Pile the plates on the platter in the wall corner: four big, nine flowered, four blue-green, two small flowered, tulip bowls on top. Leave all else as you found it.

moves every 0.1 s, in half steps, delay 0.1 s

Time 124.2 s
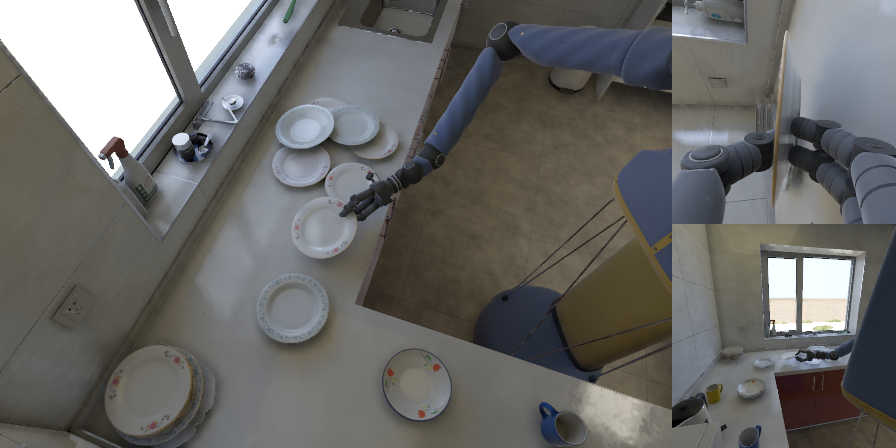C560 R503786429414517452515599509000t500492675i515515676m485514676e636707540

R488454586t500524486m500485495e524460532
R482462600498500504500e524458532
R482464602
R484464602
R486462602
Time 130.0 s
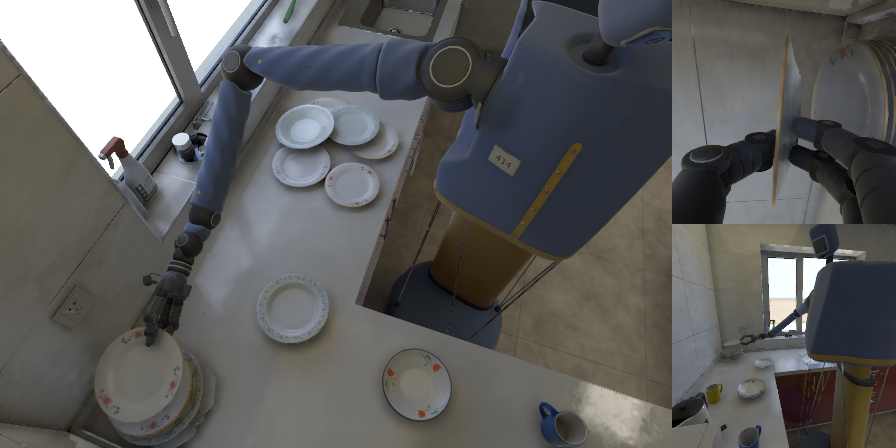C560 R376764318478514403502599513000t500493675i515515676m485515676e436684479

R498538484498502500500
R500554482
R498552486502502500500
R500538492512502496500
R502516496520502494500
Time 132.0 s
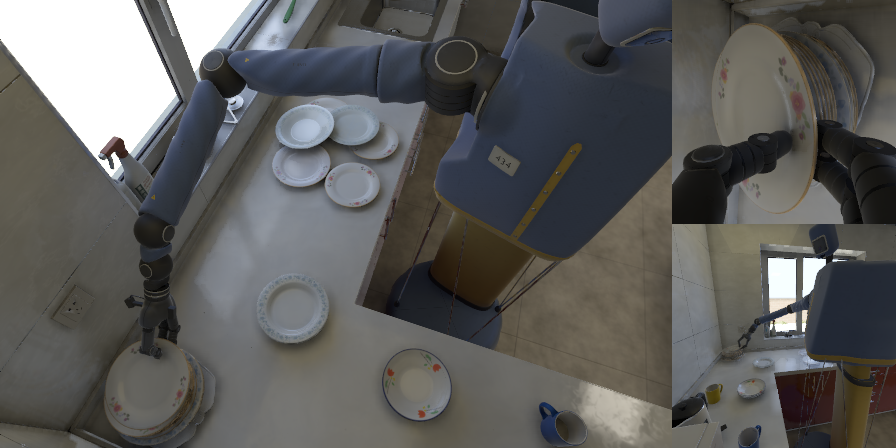C560 R375780313485578439519563576000t500497673i515517678m485517678e428672460

R504494480534500492500t500505497i500495498m500495498
R504492478540500490500t500499500i500501500m500501500
R502494486540500490500t500498500i500501499m500501499
R502494490540500490500t500496500i500501499m500502499
R502496492540500490500t500495501i500501499m500502499
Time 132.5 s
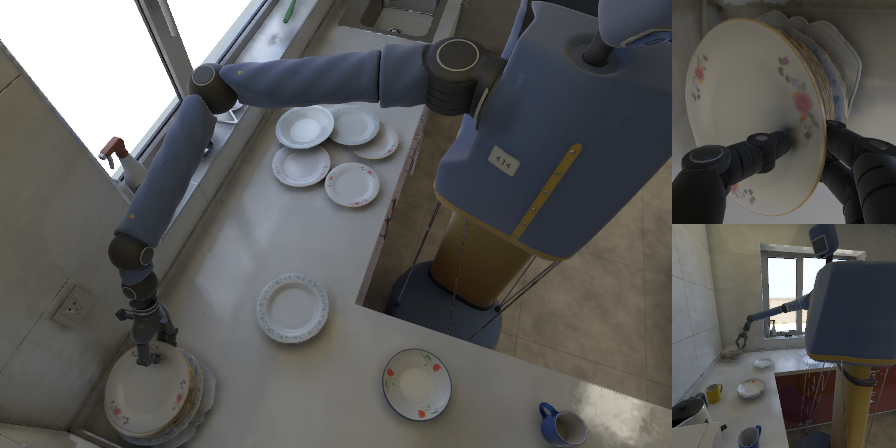C560 R375781310492593464522537590004t500495672i515523679m485521678e424668435

R504500502542500492500t500479503i500508499m500510500
R506502512540500492500t500471503i500517498m500519499
R510502522530500494500t500464503i500521498m500523499
R510496526516502498500t500471501i500520499m500522499
R508478526500502502500t500491501i500512499m500508500
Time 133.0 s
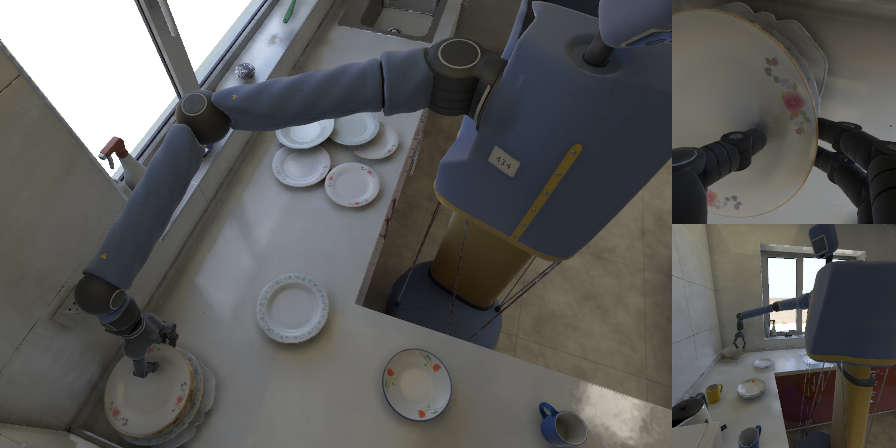C560 R375782312498600491523509597050t500466676i515539677m485539678e425665415

R508460520488500504500t500503500i500497500m500495500e494486554
R506462512486500504500i500491501m500490501
R506472504488500502500t500504500i500490501
R504486500
Rm500498500
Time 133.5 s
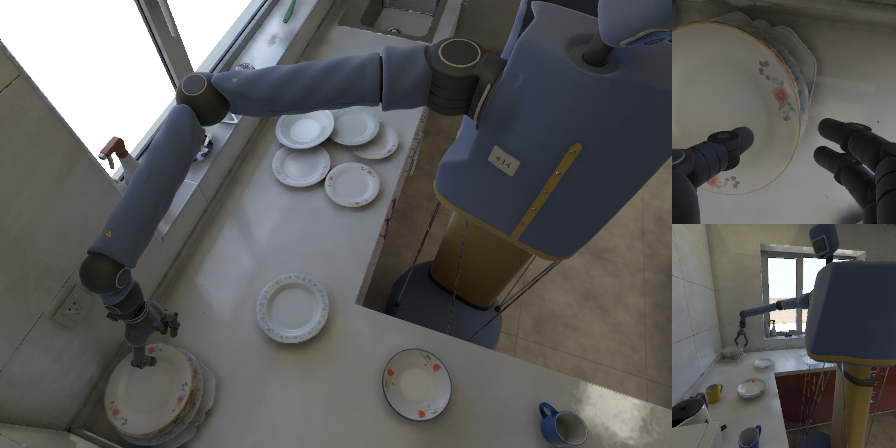C560 R377775316496599484524517596059t500459676i515541678m485541678e424661426

hold
R504496500
R506494504t500504500i500496500m500496500
R514484512498498500500t500505500m500495500
R528472522496496500500i500496500m500495500
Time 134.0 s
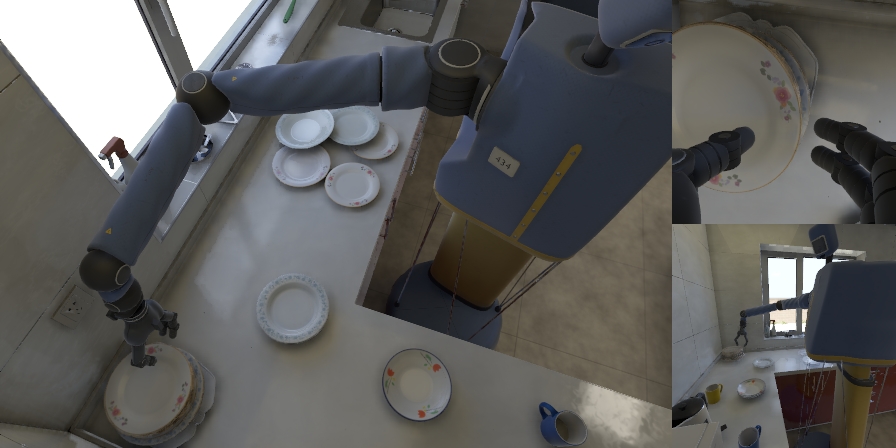C560 R377775317496599483524517596053t500461676i515537678m485537678e424661430

R548454538494492502500t500503500
R564438552494490502500t500510498i500492499m500492498
R572426560494490500500t500503500i500498500m500497500
R574426560492488498500t500499500m500501500
R574428560492488498500t500496501i500502501m500503501
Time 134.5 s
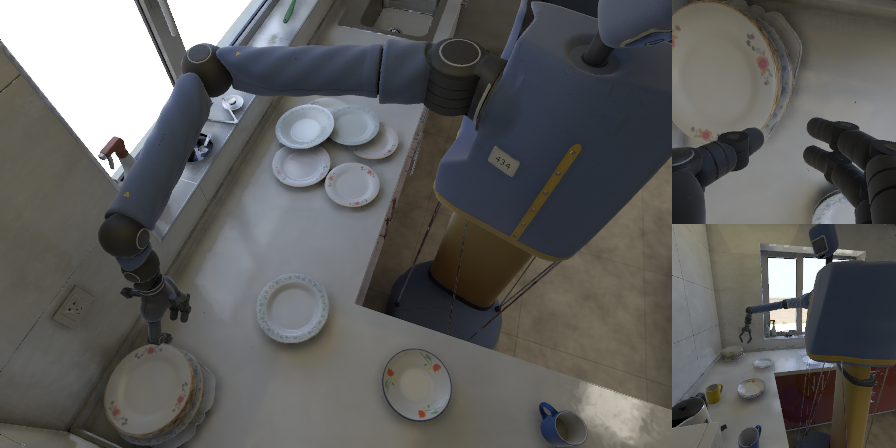C560 R389762327495597478517522596038t500470676i515531677m485530677e425657449

R574428560492488498500e518482594
R572428558492488498500
R568432554494490498500
R554448544496492496500
R536464528496494496500
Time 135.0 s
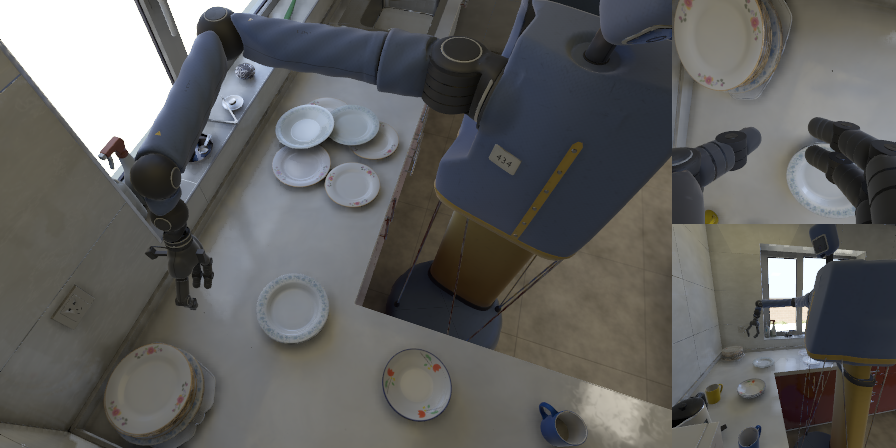C560 R408744343498596471507530595044t500466676i515533678m485533678e430653474

R518482512
hold
R504496498
hold
hold
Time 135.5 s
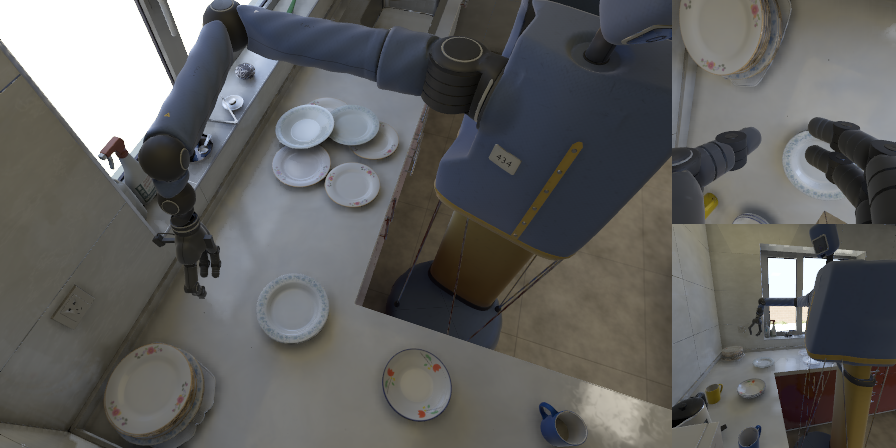C560 R413740347500595469505531595044t500466676i515533678m485533678e432653480

hold
R504496500
hold
hold
B499499498
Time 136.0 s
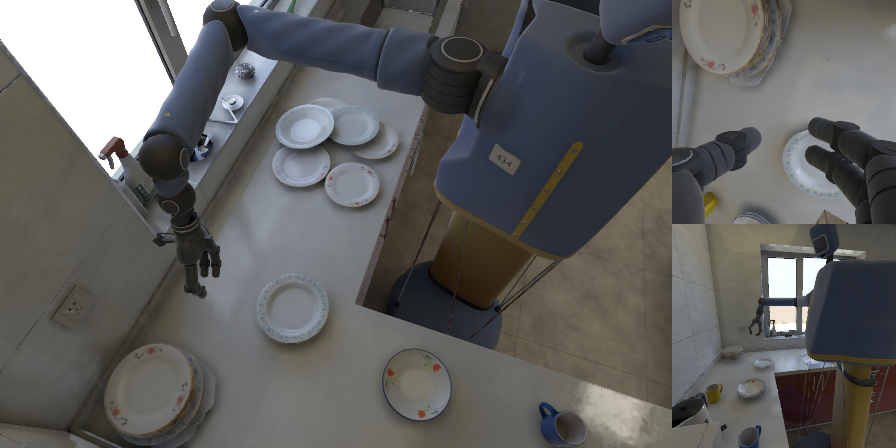C560 R413739347500595469505531595044t500466676i515533678m485533678e432653480

B494496492
R504496502 B486493484
B478490474
B471486465
B464483457
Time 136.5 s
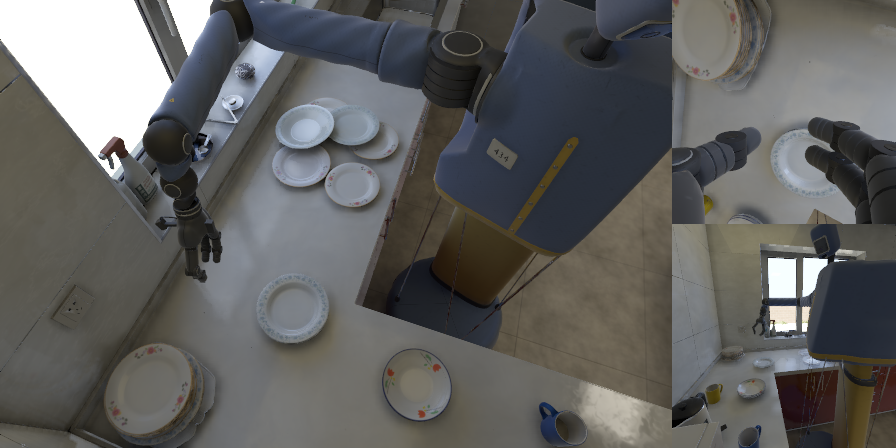C560 R411740362499595469509531595044t500466676i515533678m485533678e437653495

B458481450
B453478443
B448476436
B443475431
B439474427
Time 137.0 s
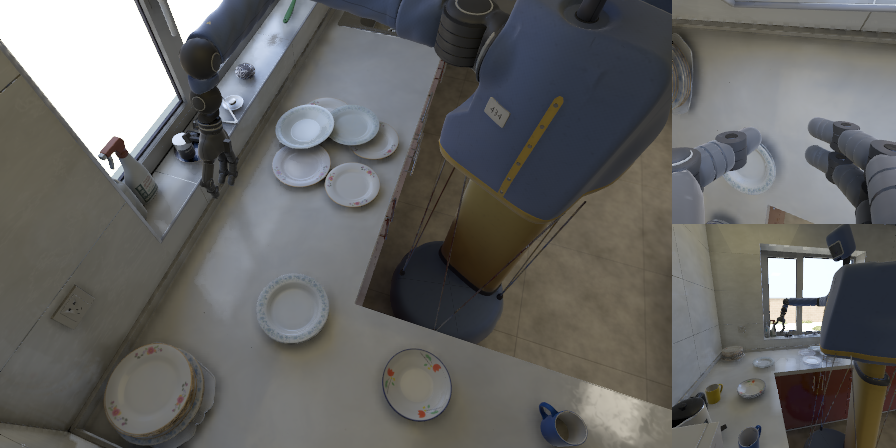C560 R414740439492595470530531590044t500466676i515533678m485533678e474652570

B437472424
B435472422
B435472422
B435472423
B436472424
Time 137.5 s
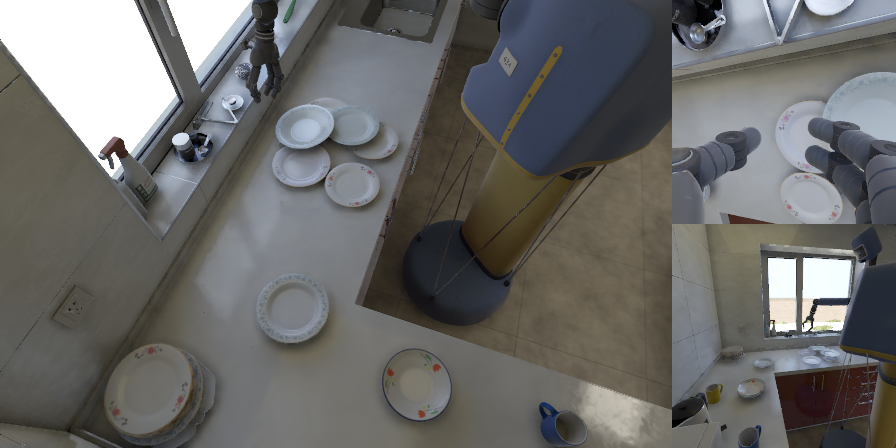C560 R439739524485595473552531579044t500466676i515533678m485533678e523652628

B439473426
B442475430
B446476435
B450478441
B456480447
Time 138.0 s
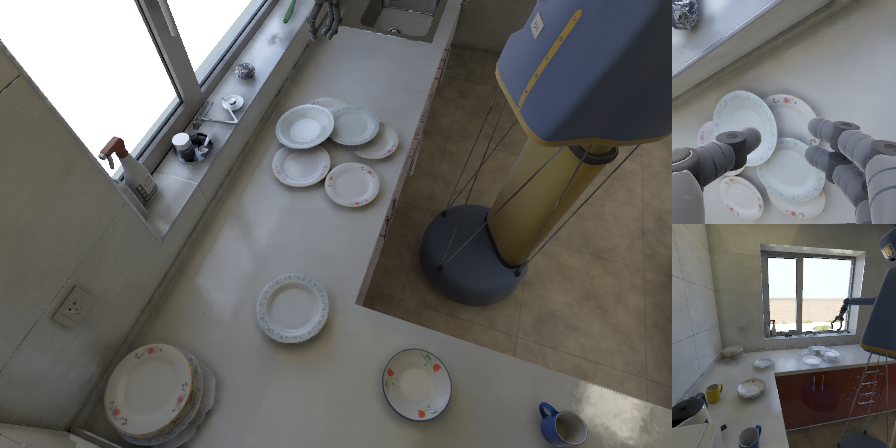C560 R487739602478595478572531562044t500466676i515533678m485533678e596653680

B463483455
B470486462
B477489471
B484492480
B491496490
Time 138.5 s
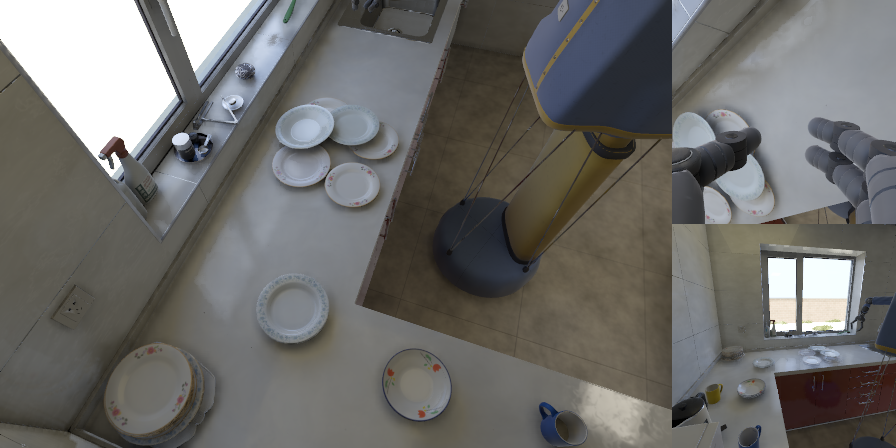C560 R526739642474595482581531549044t500466676i515533678m485533678e648653702

hold
hold
hold
hold
hold
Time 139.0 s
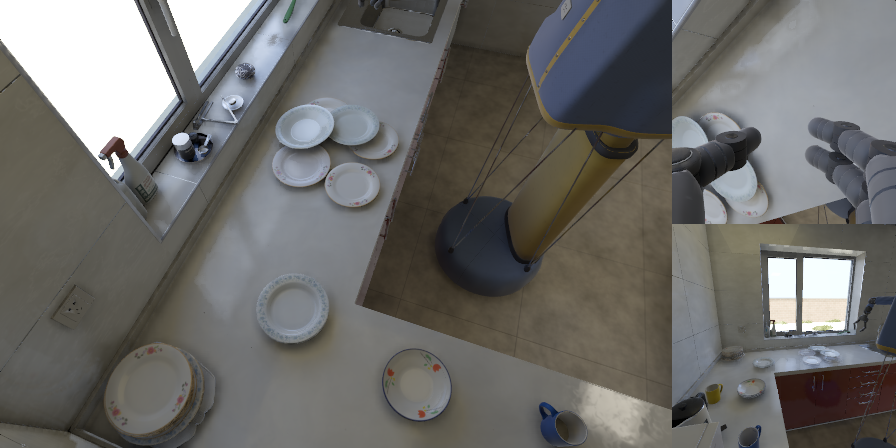C560 R529740644474595483582531549044t500466676i515533678m485533678e650653702

hold
hold
hold
R488506484498496502500t500504500i500495500m500496500
R472518468496490506500t500511500i500489500m500489500
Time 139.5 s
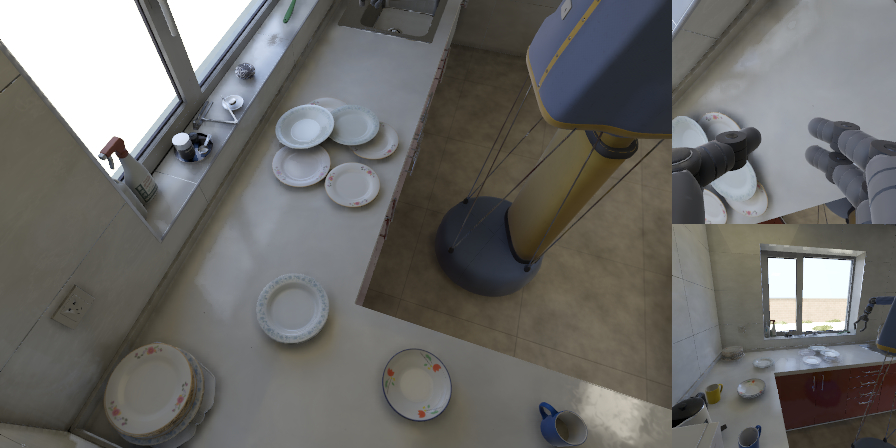C560 R529739645474595482582531549044t500466676i515533678m485533678e651653702

R450534446494482510500t500507499i500495499m500495499
R432544428492478514500t500502500i500497500m500498500
R426550418490474514500t500501500i500498500m500498500
R426550414488474516500t500512497i500490498m500490498
R426550412486474516500t500502500i500497500m500497500e438528476
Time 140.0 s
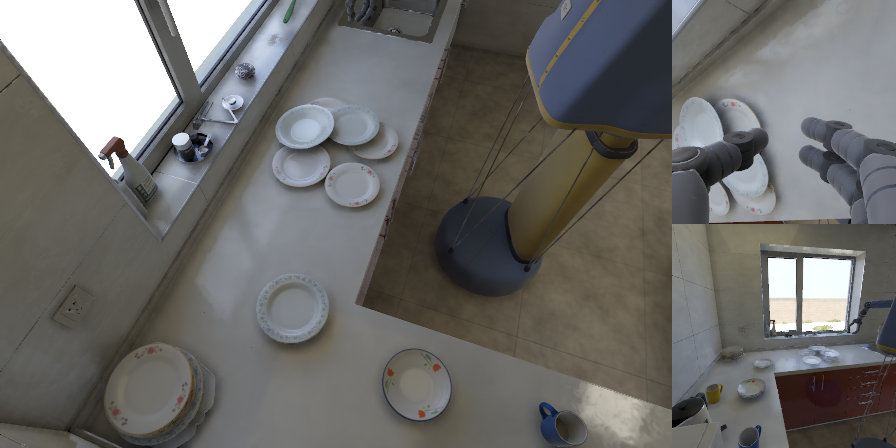C560 R512751627470591470567542561029t500474676i515525678m485526678e634659698

R430550412486476516500t500504499i500496499m500496499
R432548410486476514500t500511496i500490497m500491497
R434548408486474514500t500499501i500501501m500500501
R434552404486474514500t500496502
R436550404486476512500
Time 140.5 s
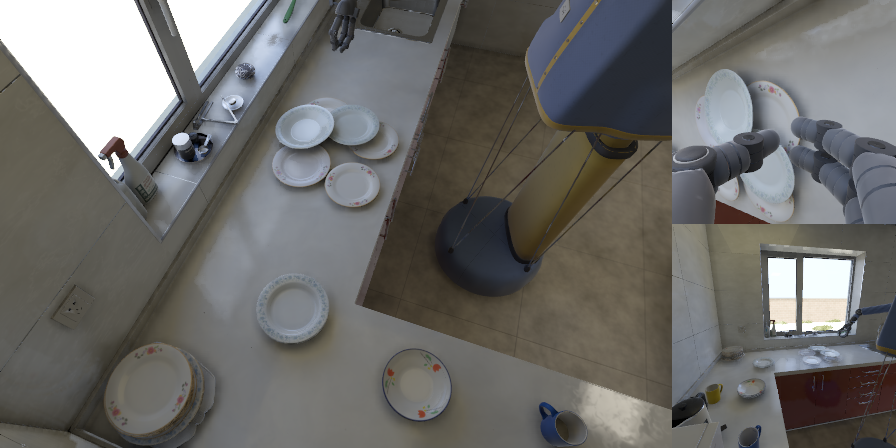C560 R493766603470582451546557568012t500483674i515517677m485517677e614668688

R440548402486478512500
R444546406486478510500
R458536426488482508500m500501500
R472522450492488506500e460524462
R488508476496496504500e482512480
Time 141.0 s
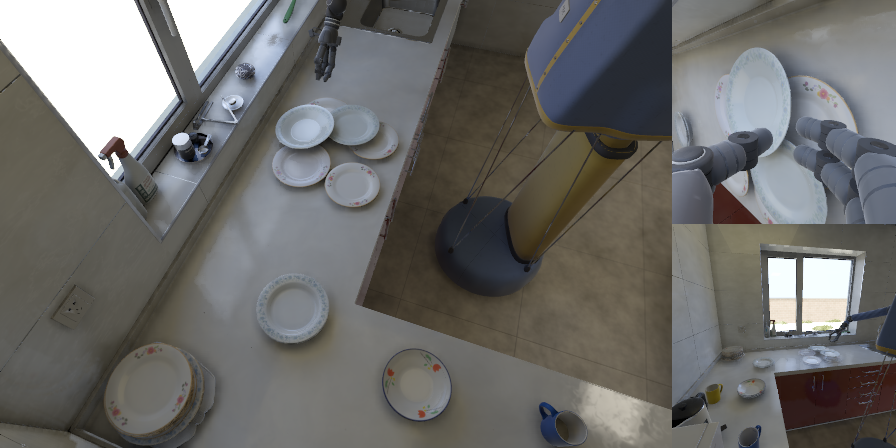C560 R479778580475573437528568568021t500477676i515521678m485521678e597678675

Re494506492
R504498498
hold
hold
hold
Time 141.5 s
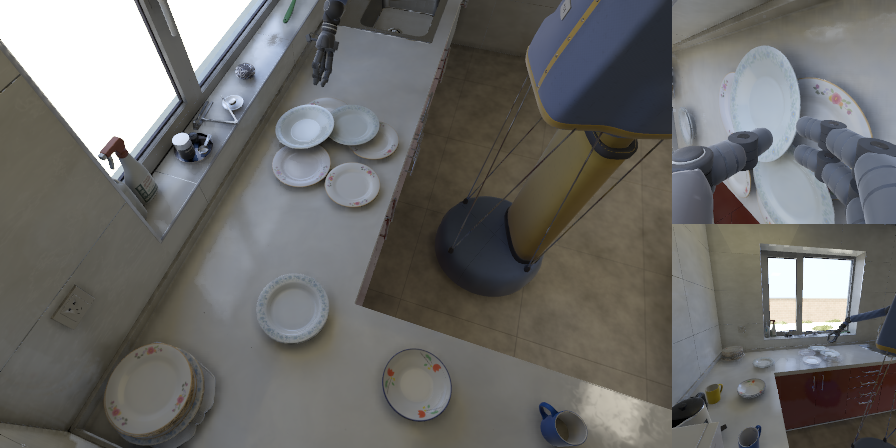C560 R477779577475572436527569567021t500477676i515521678m485521678e596678674

R502498500
hold
R502498500
hold
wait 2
R500516484
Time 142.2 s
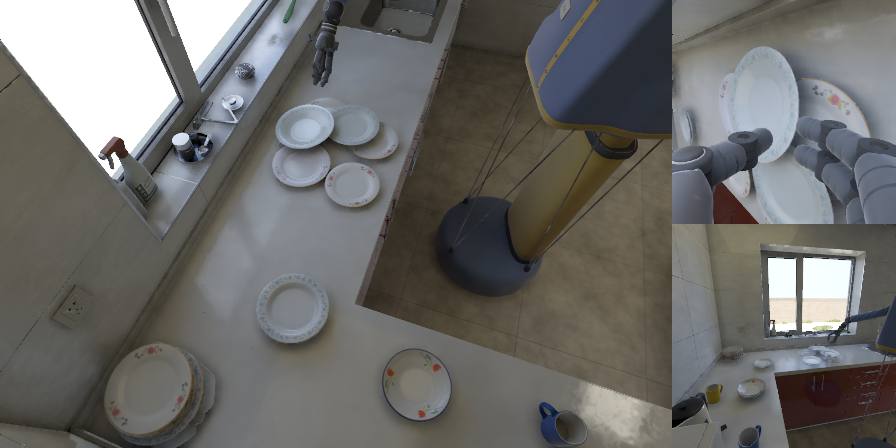C560 R477779578475572436527569567021t500477676i515521678m485521678e597678674

R496538470
R492562456
R490572450
R494566460
R496546478500500502500
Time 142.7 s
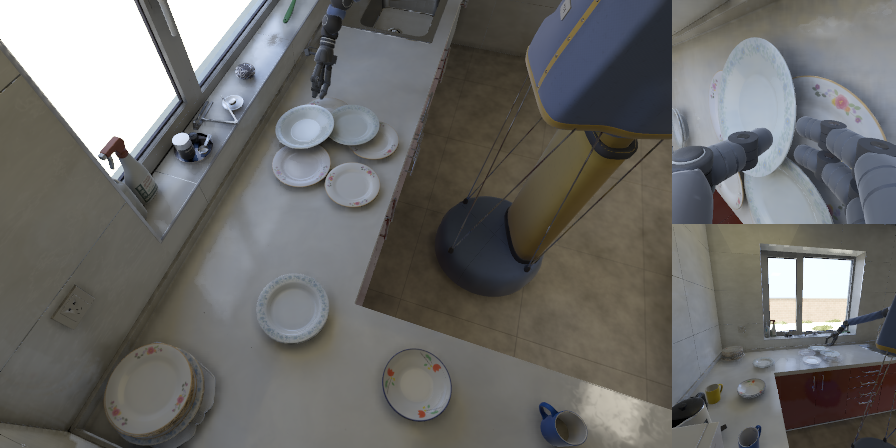C560 R476792570475572435527569567021t500477676i515521678m485521678e591686668

R500520490
hold
R502496498
R502498498
R500498494t500504500i500495500m500496500
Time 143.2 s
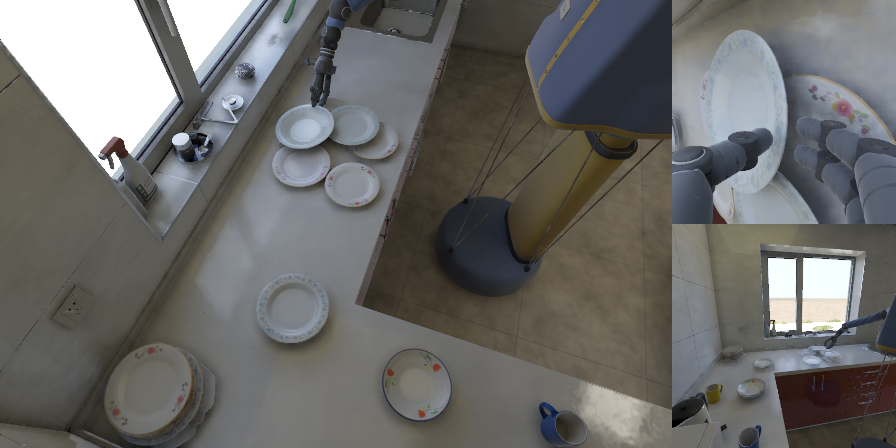C560 R475798567475572435526569567021t500477676i515521678m485521678e590689665

R494502480m500495500
R488508464t500505500i500494500m500495500
R488512460t500505500i500494500m500495500
R490510466t500504500i500499500m500495500
R496504482t500505500i500500499m500495500
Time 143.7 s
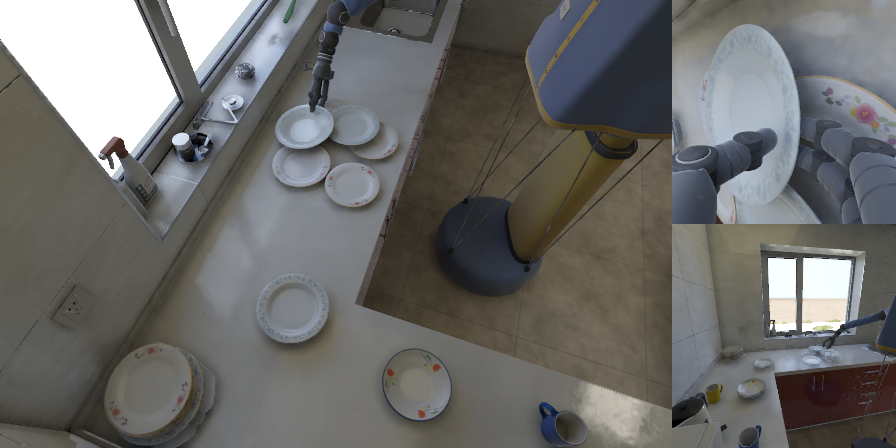C560 R472801561475572435526569567011t500483676i515516679m485516678e586692661

Rt500504500m500495500
R502496502t500504500m500500499
R502498500t500504500m500500499
Rt500501500i500498500m500497499
Rt500510495i500491497m500488496
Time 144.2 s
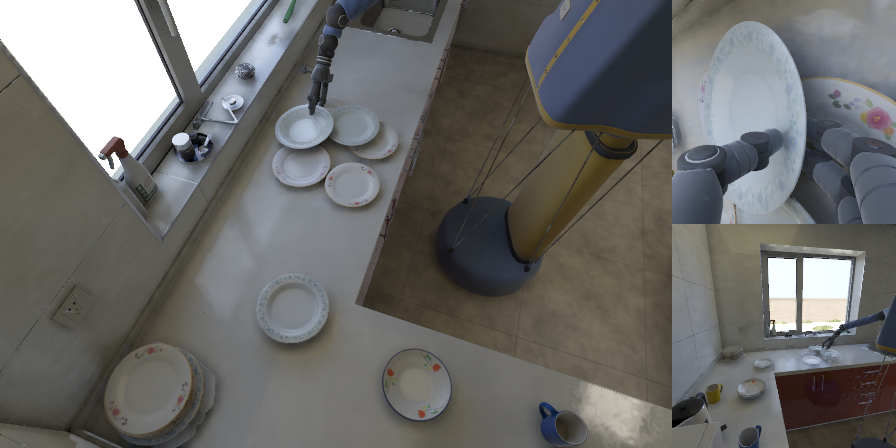C560 R472802559475572435526569567003t500489677i515516678m485514678e585693659

Rt500519489i500483493m500481492
Rt500524486i500480491m500478490
hold
Rt500523487m500479490
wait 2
R504494500
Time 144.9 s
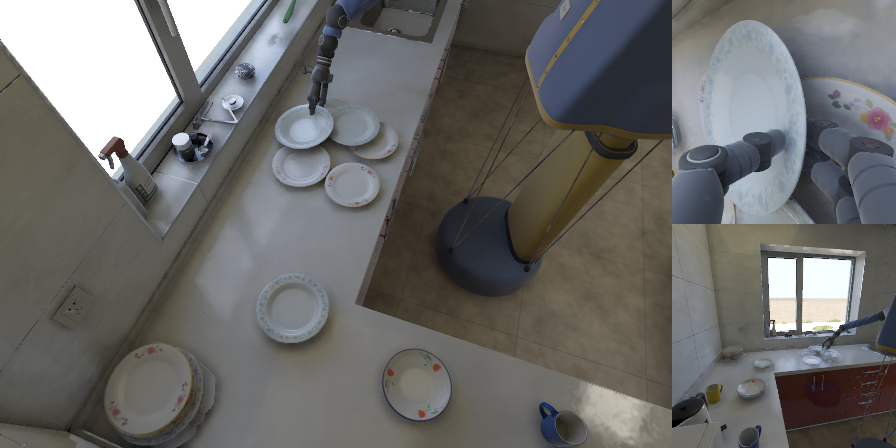C560 R472802559475572435526570567000t500491675i515513677m485510677e585693659

R504492502498500500500
R504488502488500504500
R504484502476500510500
R506478506466500514500
R506472510460500516500
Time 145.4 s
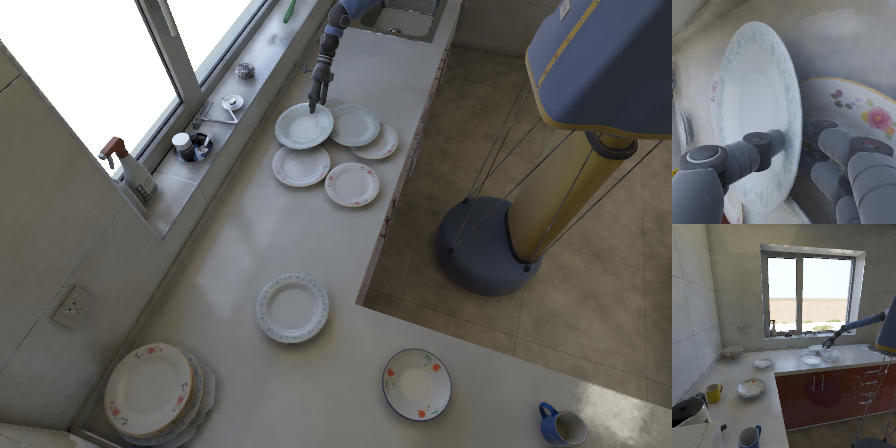C560 R472800560473565429524576560000t500491675i515512677m485510677e589695662

R506468510458500518500
R506464510458500518500
R506458510458500516500t500525486i500485494m500480491
R508452510462500516500
R508440510470502512500
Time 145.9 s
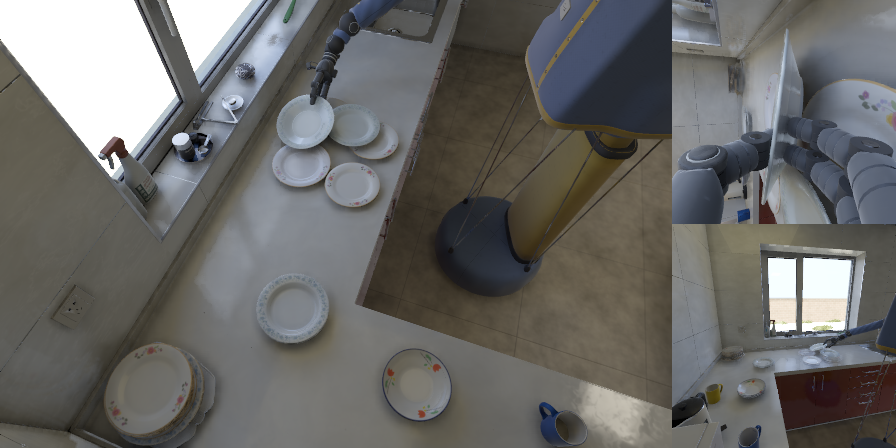C560 R473791562466532412512595529000t500488677i515511676m485510677e602709666

R504432508480506508500
R494446494490518506500
R488472478496526504500t500527484i500486495
R488490474498524500500
R490498482500520500500
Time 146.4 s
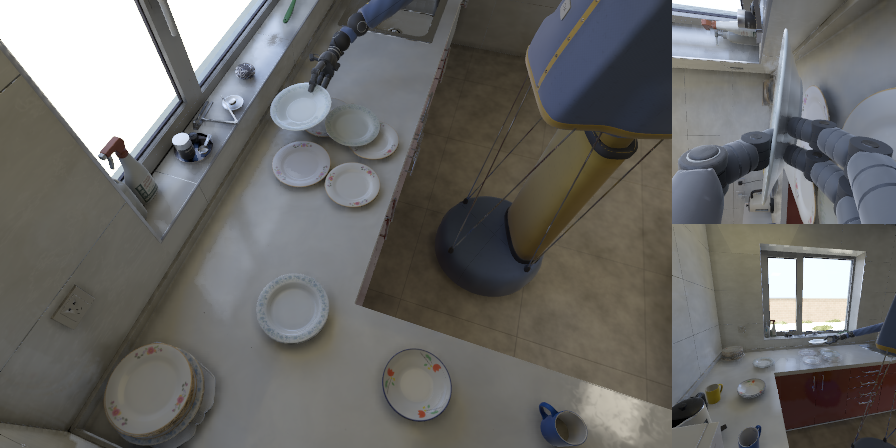C560 R471778562452518414508598516000t500488677i515511676m485510677e611715670

R496500490
hold
R502494498496500502500
hold
R502496496496500502500
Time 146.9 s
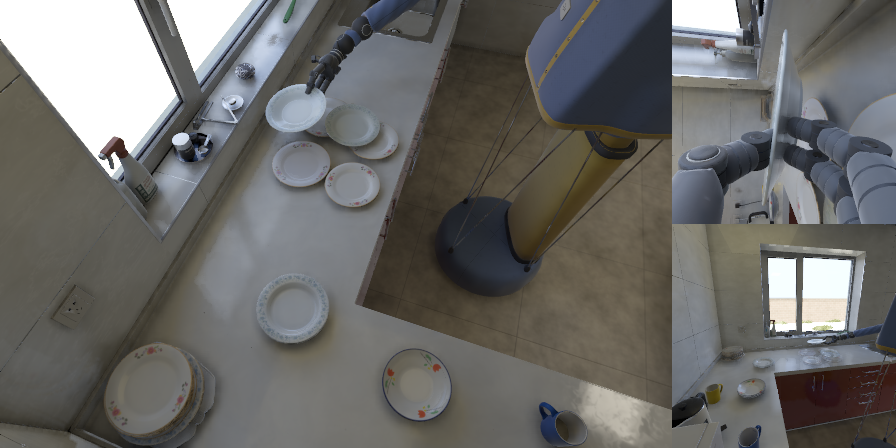C560 R470779560447519417510598516000t500488677i515511676m485510677e613716670

B499504499
B497510499
Rt500528483i500487495m500481491 B495518498
B493526497
B491533497
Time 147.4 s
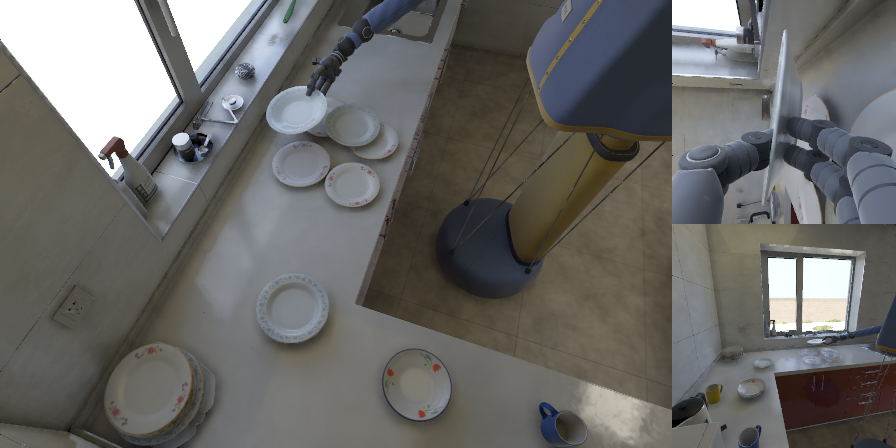C560 R471779556446518417510598515000t500489677i515511676m485510677e615716663

B489539496
B487545495
B485551495
B484556495
B483560494
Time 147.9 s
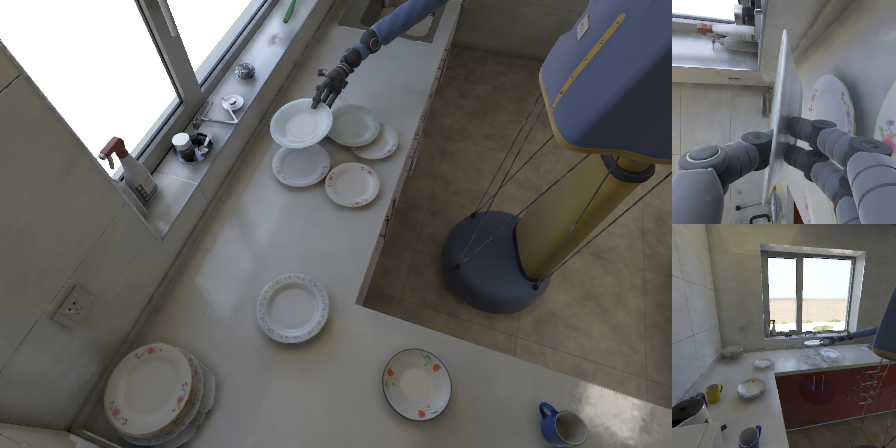C560 R477779535445518418510598515000t500489677i515511676m485510677e623716639

B482563493
B482566493
Ri500488496 B481569493
B481569493
R502494498 B481569493
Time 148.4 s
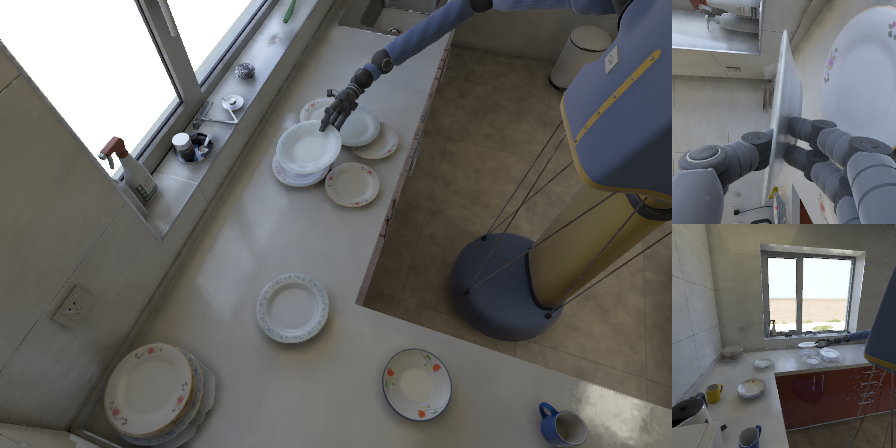C560 R486779505443518420511598515000t500489677i515511676m485510677e635716604

B481568494
B481566494
B482564493
B483561493
B484557494
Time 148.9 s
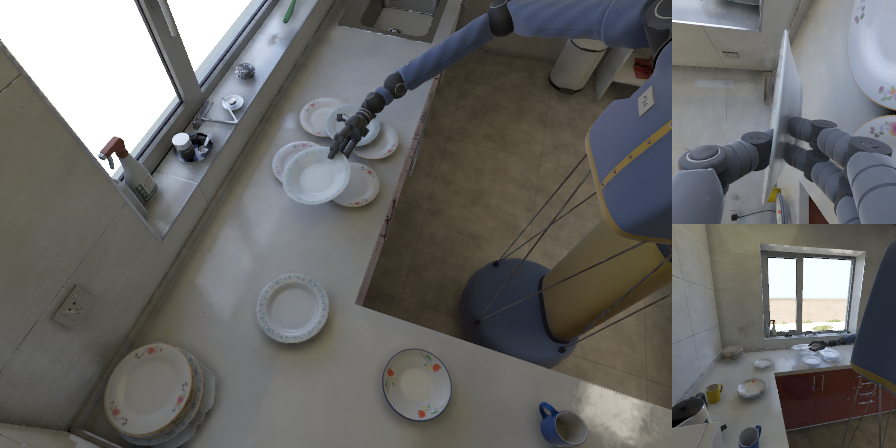C560 R494779473441518421511598514000t500489677i515511676m485510677e645716570

B485552495
B487546496
Rt500529482m500481492 B489540496
B491535496
B492528497
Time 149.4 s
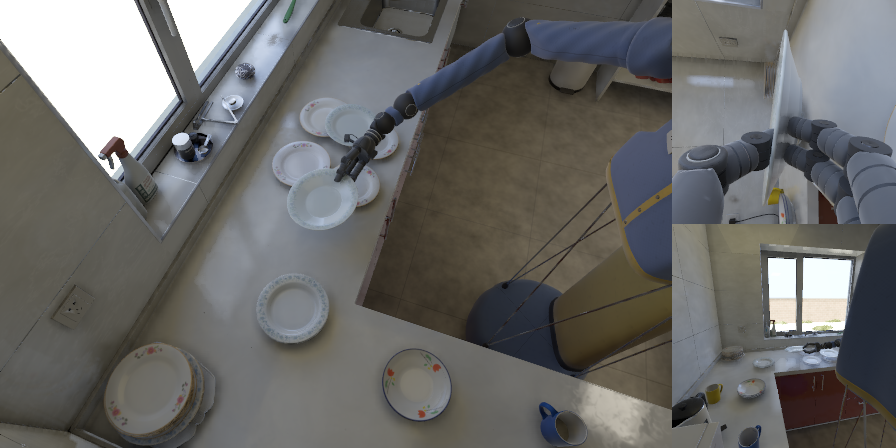C560 R498779453440518422511598514000t500489677i515511676m485510677e650716549

B494520498
B496512499
hold
hold
hold
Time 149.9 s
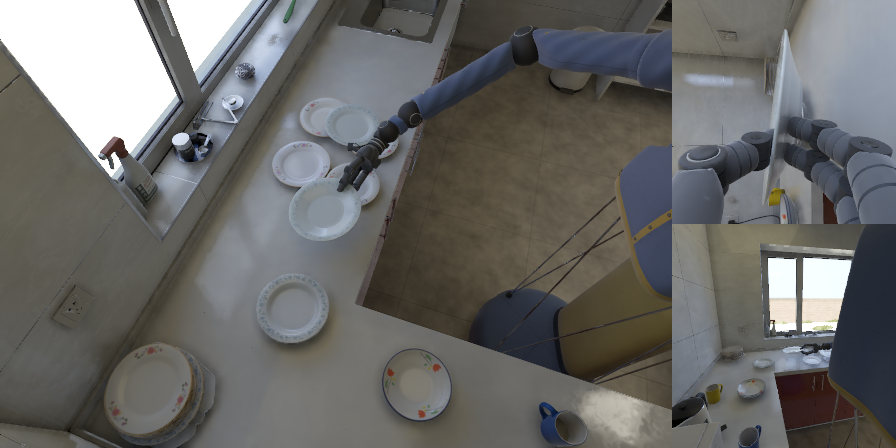C560 R500779444439518423511598514000t500489677i515511676m485510677e653716540

hold
R502492492498500504500i500489497
hold
hold
hold
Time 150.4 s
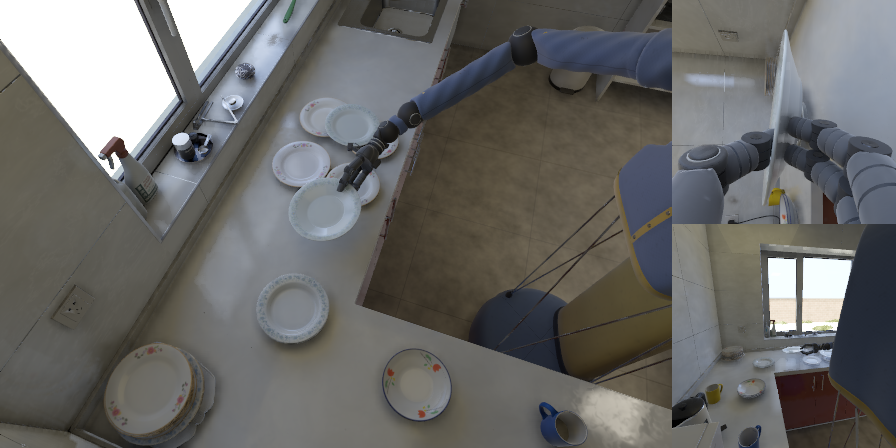C560 R500779444439517423511598514000t500489677i515511677m485510677e653716540

R502496500
hold
hold
R500494496498502502500
R496496490500508500500
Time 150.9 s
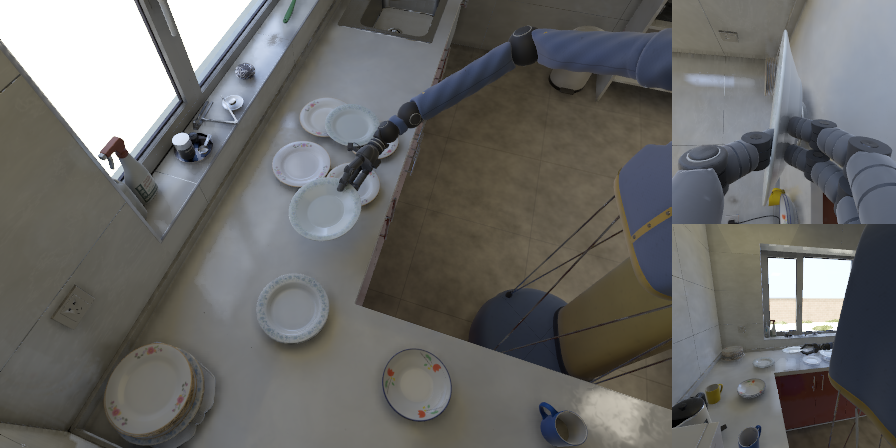C560 R500779445439517423511598514000t500489677i515511677m485510677e653717540

R484502476502522498500
R474506464502538498500
R470508456502544496500
R470508456502546496500
R468506456502548496500
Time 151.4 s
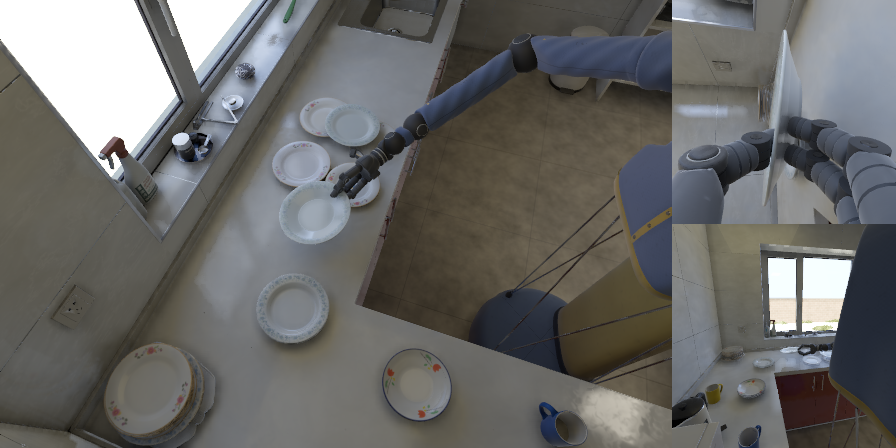C560 R493781438421523443519597513000t500489677i515511677m485510677e653725535

R472508456500546496500
R476504464500538498500
R484502474500526500500t500529481
R492498488500514502500
R500498494498506502500
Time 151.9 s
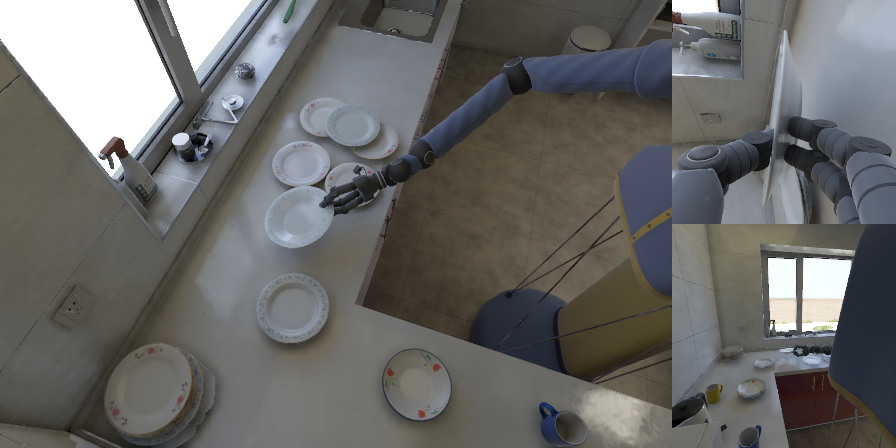C560 R486784430408528471527596508000t500489676i515512677m485510677e649736524

hold
R502496496500500504500
R502494498
hold
hold
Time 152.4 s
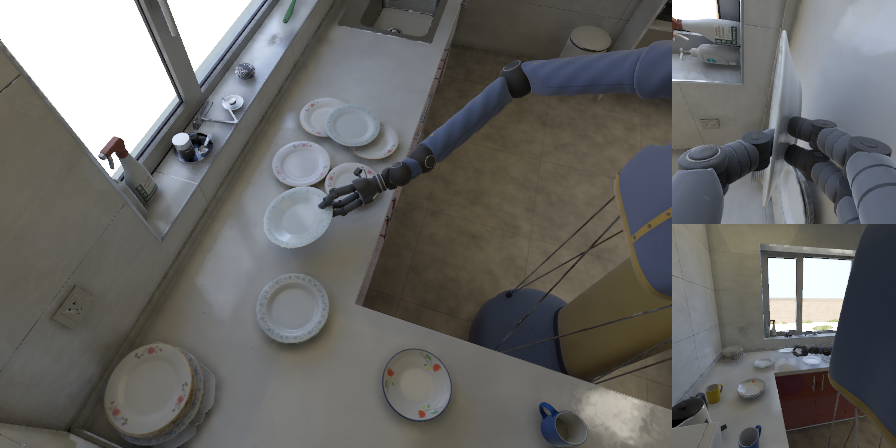C560 R486784430408528473526596507000t500489676i515512677m485510677e649736524

hold
R500494498
R500494496
hold
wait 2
R488508494
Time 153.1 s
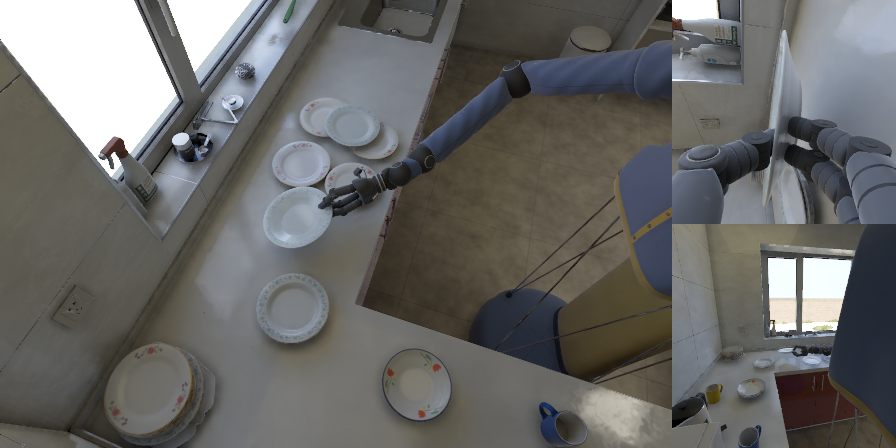C560 R486784430408527473526596507000t500489676i515512677m485510677e648736524

R474522490
R470538486
R474546490500500502500
R488544494502500494500
R504532500504502486500
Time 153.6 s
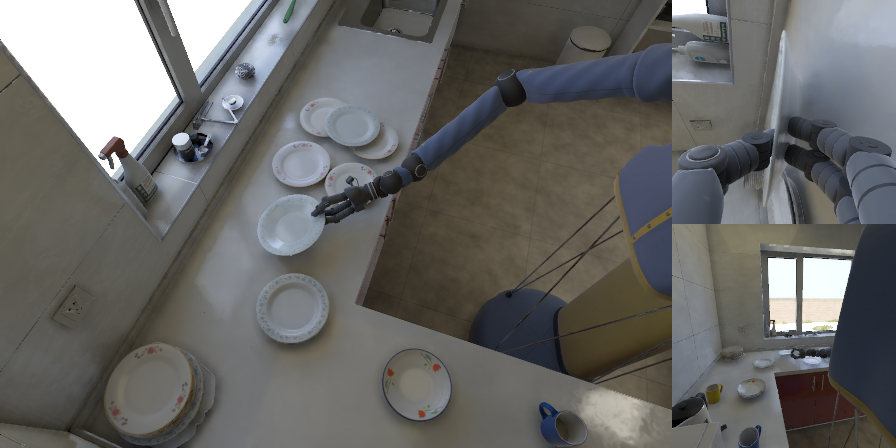C560 R479795428409530473529595508000t500489676i515512677m485510677e643740516

R510524502508502478500
R512522500510500472500
R508518500508500470500
R506520500508500468500
R504518500510500466500
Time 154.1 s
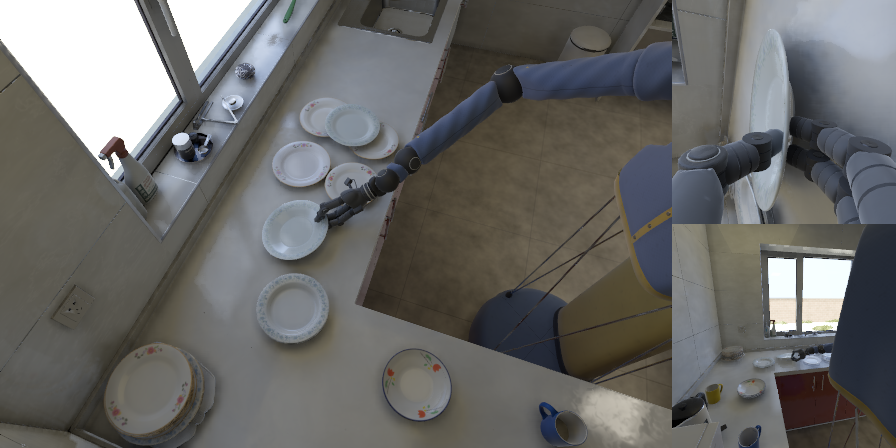C560 R481803428418551476549586514000t500491675i515512677m485511677e639736517

R504520498510500468500
R502514498508500474500
R502508500506500480500t500526484i500488495m500478490
hold
R502498498502500496500
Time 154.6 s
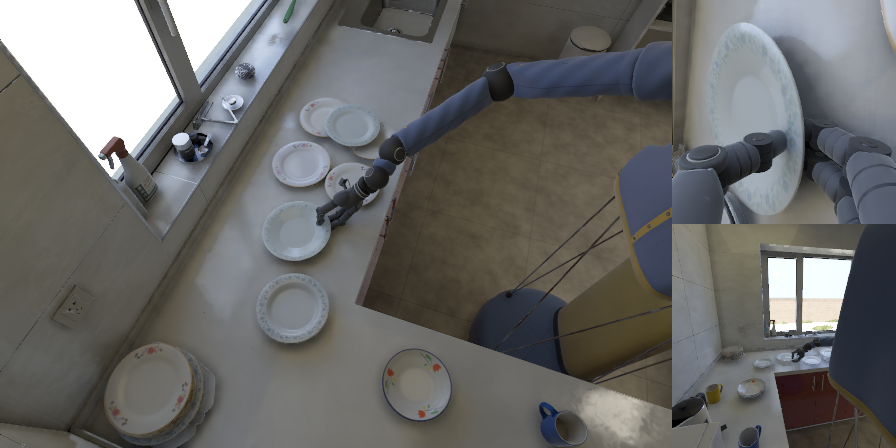C560 R482808429432570480568571520000t500493674i515513678m485512678e629730513

hold
R502496498500500496500
hold
Rt500524486i500486495m500476489
Rt500518490i500489496m500481492
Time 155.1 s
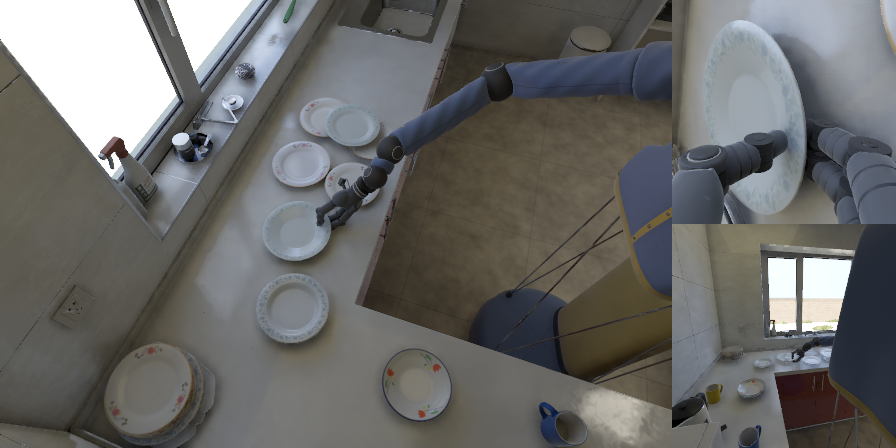C560 R482808429433572480569570520000t500493674i515513678m485513679e628729513

R498494498t500506497i500496499m500493498
R496490498t500499500i500501500m500501500
R500490498t500498500i500502500m500502500
R506492498t500497499i500503499m500503499
R514494500t500496500i500503499m500503499
